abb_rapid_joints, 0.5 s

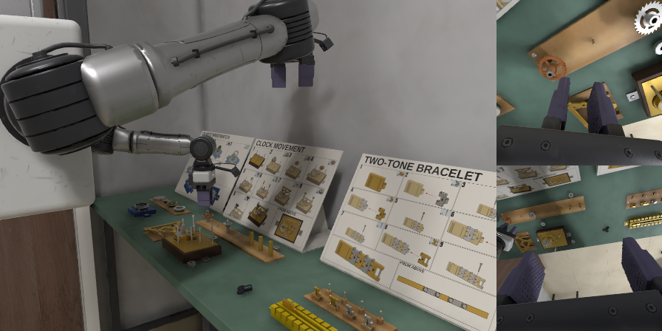R joints 108 1 -84 53 -79 105 -126, 607 22 452, 0 0 -100, 0 -100 0, 94. L joints 58 55 -70 96 72 -85 -1, 518 348 90, 0 0 -100, -64 -77 0, 24. Torso joints 358. Base. Camera -39 -776 424, 53 83 -17, 84 -54 -2
T_ROB_R: MoveAbsJ [107.7,1.3,-84.2,52.5,-79.4,105.4,-126.4], vmax, fine, tool0;
T_ROB_R: g_MoveTo 94.0;
T_ROB_L: MoveAbsJ [58.1,55.4,-69.9,96.3,71.9,-85.3,-1.1], vmax, fine, tool0;
T_ROB_L: g_MoveTo 24.3;
Set_torso [357.6];
Set_base [0.0,0.0,0.0];

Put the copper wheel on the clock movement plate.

T_ROB_L: MoveAbsJ [58.0,54.2,-69.8,88.0,71.9,-83.0,-7.9], vmax, fine, tool0;
